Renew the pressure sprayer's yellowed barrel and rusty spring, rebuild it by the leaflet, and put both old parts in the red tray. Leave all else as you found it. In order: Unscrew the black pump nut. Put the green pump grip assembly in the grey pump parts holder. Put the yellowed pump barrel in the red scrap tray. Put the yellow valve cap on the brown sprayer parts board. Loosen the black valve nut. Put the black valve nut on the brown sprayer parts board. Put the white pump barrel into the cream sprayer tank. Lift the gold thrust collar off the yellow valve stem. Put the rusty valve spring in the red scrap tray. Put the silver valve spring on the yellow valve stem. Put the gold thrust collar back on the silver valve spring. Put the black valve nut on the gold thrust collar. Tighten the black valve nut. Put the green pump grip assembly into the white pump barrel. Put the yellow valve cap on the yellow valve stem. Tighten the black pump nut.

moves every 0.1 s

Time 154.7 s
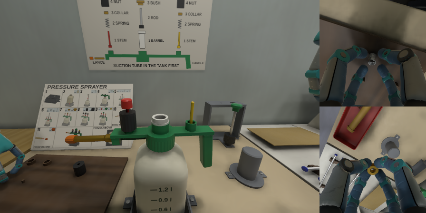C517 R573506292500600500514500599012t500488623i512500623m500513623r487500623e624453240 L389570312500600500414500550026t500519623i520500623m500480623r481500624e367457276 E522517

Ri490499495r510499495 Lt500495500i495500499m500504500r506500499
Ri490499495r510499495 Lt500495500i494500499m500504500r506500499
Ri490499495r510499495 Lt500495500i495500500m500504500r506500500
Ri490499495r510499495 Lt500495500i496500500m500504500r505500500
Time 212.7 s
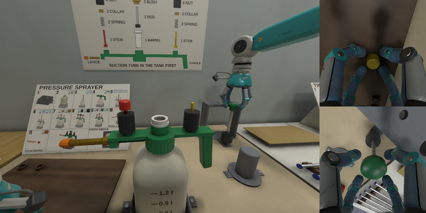C517 R580530359500600500600500501051t500467623i532500623m500532623r468500623e605466291 L435572278500600501574500433034t500524623i524500623m500476623r477500623e372487260 E498517

hold
Rt500505500i495500500m500496500r505500500 Lt500496500i497500500m500503500r503500500
Rm500495500r506500500 Lt500495500i496500500m500504500r504500500
Rt500505500i495500500r506500500 Lt500495500i496500500m500504500r504500500
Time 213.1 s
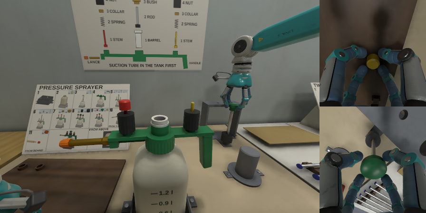C517 R580530359500600500600500501044t500472623i528500623m500529623r472500623e605466291 L435572278500600501574500433028t500520623i521500623m500479623r479500623e372487260 E498517

Rt500506500i494500500m500495500r506500500 Lt500495500i496500500m500504500r504500500
Rt500505500i494500500m500495500r506500500 Lt500495500i496500500m500504500r504500500
Rt500506500i497500500m500495500r506500500 Lt500495500i496500500m500505500r504500500
Rt500502499i497500499m500499500r503500499 Lt500495500i495500500m500505500r505500500
